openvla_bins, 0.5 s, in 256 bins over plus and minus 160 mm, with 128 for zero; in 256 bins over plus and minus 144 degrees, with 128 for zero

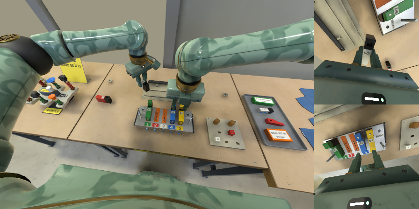R 88 10 416, 0 57 82, 99 13 -9, 34. L -73 -108 521, 0 57 82, -73 56 -39, 21. Base. Camera 495, 0 -58 -82

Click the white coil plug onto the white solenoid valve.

188 156 115 128 128 129 78 167 157 89 128 99 87 1 128 128 128
